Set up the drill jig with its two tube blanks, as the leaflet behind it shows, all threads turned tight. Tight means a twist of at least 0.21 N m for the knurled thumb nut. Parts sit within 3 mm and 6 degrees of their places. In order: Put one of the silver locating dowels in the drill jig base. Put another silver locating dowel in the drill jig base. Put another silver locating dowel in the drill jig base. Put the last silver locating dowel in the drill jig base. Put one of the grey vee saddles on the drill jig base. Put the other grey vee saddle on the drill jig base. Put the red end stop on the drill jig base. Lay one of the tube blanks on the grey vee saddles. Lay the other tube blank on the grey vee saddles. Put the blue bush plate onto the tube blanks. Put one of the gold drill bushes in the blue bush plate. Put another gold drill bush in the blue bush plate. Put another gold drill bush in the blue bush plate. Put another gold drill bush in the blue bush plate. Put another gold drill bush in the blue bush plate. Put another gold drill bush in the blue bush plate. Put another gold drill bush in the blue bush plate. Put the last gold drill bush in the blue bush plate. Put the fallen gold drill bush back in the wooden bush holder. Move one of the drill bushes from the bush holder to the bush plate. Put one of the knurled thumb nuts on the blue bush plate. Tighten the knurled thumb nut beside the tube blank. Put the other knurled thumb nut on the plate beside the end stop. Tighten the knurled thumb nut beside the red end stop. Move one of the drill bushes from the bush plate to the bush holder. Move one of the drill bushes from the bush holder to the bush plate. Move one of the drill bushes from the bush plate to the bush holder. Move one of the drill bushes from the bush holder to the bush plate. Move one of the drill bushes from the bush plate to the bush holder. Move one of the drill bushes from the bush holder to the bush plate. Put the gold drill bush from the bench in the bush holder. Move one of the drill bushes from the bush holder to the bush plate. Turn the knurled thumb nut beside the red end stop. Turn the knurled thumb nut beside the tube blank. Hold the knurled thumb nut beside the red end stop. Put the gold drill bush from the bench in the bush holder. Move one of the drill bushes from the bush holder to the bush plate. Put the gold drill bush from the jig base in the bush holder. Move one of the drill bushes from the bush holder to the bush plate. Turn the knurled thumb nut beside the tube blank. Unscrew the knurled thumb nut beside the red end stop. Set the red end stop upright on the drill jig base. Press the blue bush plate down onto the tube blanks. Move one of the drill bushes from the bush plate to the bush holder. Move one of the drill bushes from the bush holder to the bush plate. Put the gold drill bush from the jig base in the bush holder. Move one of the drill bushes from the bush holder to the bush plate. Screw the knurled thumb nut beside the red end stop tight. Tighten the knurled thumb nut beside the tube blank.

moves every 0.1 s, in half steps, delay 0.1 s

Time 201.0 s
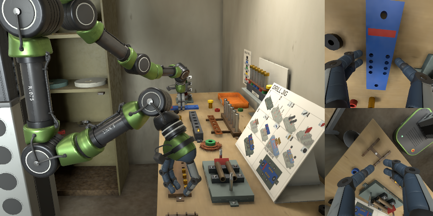C517 R507608423500600500422500563020t500481645i512518646m488518646e415588440 L524629685500600498501502600073t500545646i512455647m488455647e468551606

Lt500496500i500504500m500504500
Lt500495500m500505500
Li500505500m500505500
Lt500495500i500505500m500505500
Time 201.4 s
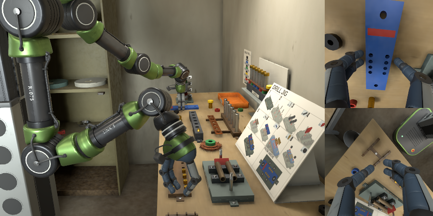C517 R507608423500600500422500563020t500481645i512518646m488518646e415588440 L524629685500600499501501600067t500543645i512458647m488459647e468551606

Lt500495500i500505500m500505500
Lt500495500i500505500m500505500
Lt500495500i500505500m500505500
Lt500495500i500505500m500501500
